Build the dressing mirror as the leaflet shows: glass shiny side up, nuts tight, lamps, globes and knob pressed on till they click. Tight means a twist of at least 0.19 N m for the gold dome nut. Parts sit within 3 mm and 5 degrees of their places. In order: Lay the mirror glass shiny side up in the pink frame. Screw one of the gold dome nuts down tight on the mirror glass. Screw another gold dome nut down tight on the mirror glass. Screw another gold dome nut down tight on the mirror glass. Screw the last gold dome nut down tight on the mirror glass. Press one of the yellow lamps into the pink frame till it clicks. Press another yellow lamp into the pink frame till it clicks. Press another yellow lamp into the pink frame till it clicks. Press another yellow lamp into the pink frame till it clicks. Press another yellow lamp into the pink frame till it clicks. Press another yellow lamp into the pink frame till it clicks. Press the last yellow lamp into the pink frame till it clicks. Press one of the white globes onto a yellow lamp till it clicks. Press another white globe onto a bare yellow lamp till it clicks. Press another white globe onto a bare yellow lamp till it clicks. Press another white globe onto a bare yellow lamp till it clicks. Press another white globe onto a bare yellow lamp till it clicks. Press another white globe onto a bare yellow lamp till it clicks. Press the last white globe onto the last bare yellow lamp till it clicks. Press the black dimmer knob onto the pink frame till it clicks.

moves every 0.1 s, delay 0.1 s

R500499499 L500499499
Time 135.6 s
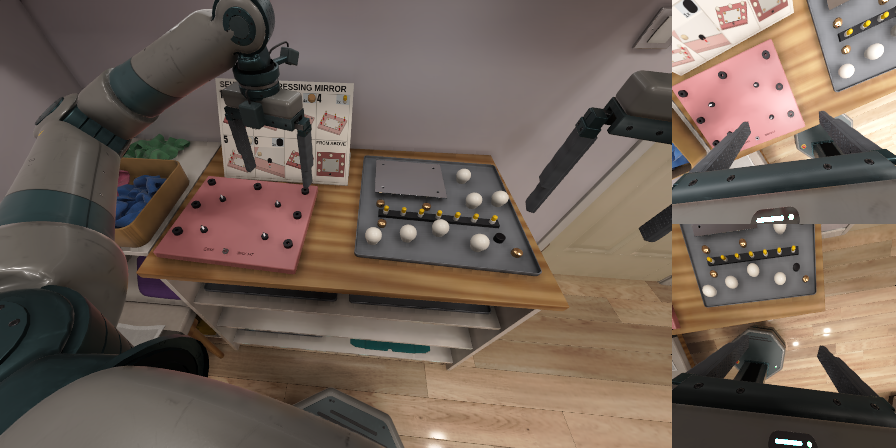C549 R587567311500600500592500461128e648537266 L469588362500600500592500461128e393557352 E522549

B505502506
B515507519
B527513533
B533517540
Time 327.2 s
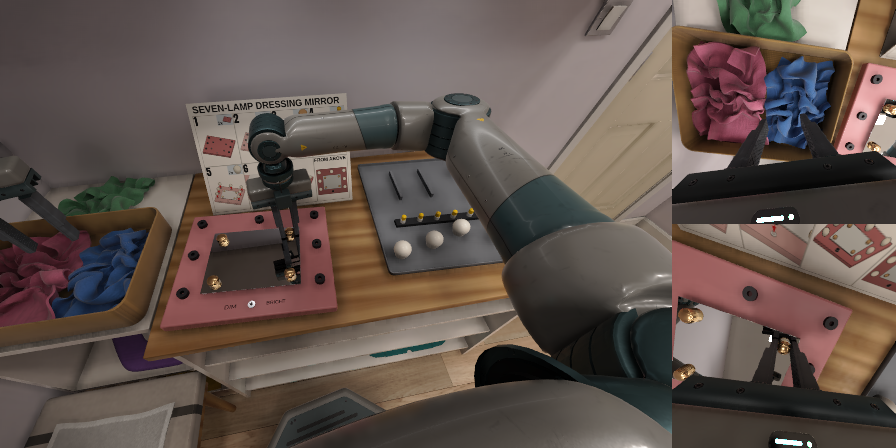C549 R470630356500600500598500520023e555560361 L357605331500600500590500543060e339556249 E481549

R501499499500568500500
R501499499500568501500e501503500
R501499499500568501500
R501499499500568500500
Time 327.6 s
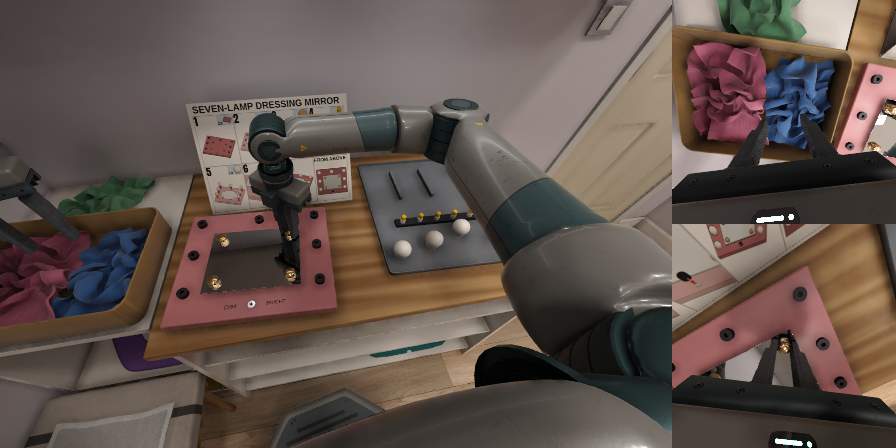C549 R470630356500600500581500441023e555561361 L357605330500600500590500543060e339556249 E481549

R501499499500568500500
R500499499500568500500
R500499500500569500500
R500499500501569500500
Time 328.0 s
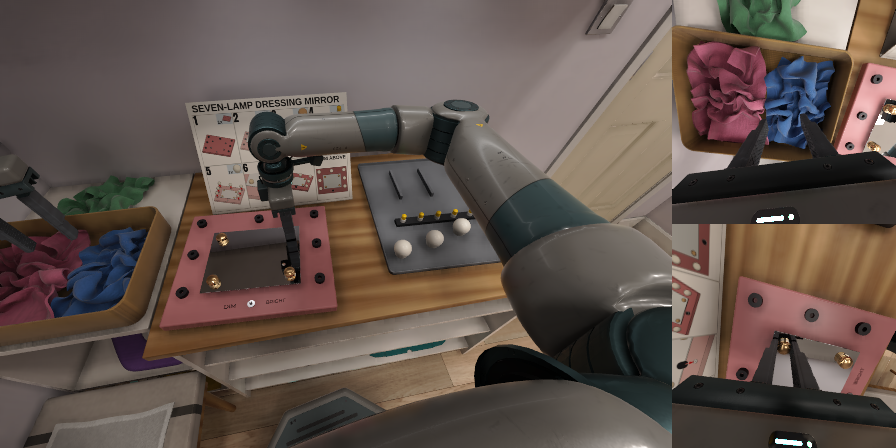C549 R470629356500600500511500401023e555562361 L357604330500600500590500543060e339556249 E481549

R500499500501568501500
R500499500501568501500
R500499500501568501500
R501499500500569500500
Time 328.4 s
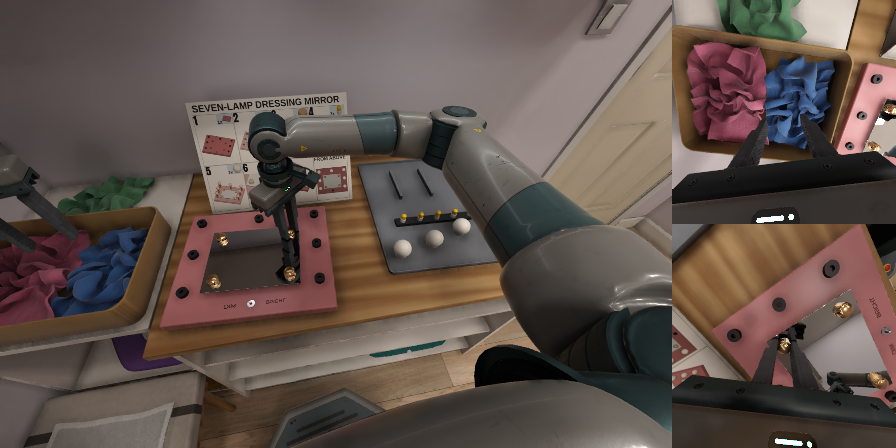C549 R470629356500600500434500425023e555565361 L357604331500600500590500543060e339556249 E481549

R501499500500568500500
R501499500500568500500
R501499500501568500500
R501499500501569500500
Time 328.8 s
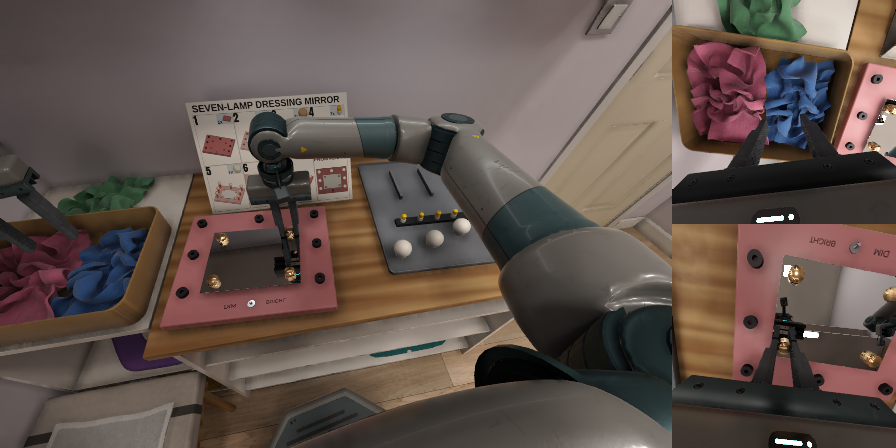C549 R470629356500600500400500498023e555568360 L357604331500600500590500543060e339556249 E481549

R501499500500569500500
R501499500500568500500
R501499500500564500500
R501499500500545500500
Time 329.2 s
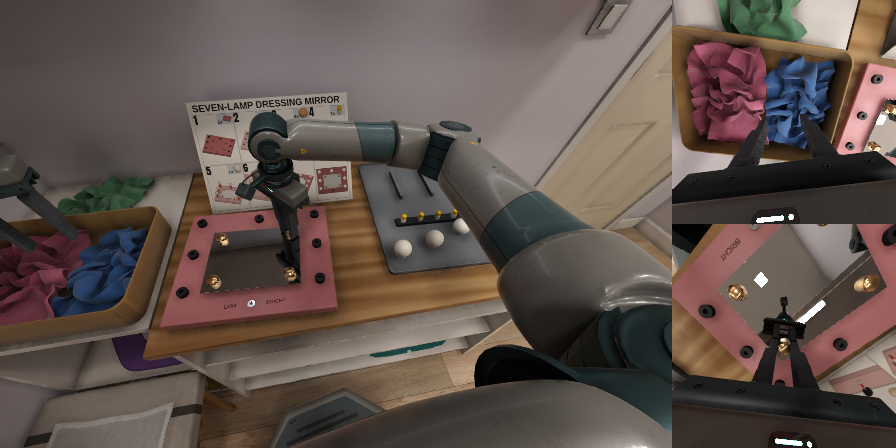C549 R470629356500600500432500573023e554572360 L357604331500600500590500543060e339556249 E481549

hold
R501499500500508500500
hold
hold
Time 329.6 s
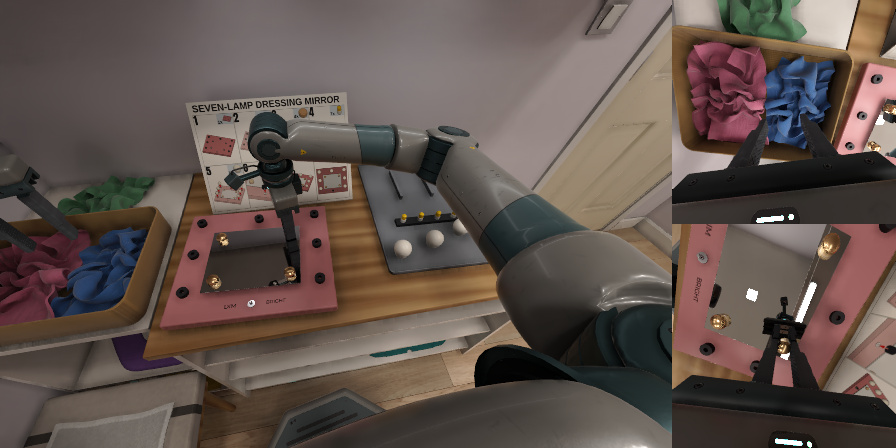C549 R470629356500600500465500594023e554574359 L357604331500600500590500543060e339556249 E481549

hold
R501499500500499500514
R501499500500499500510
hold
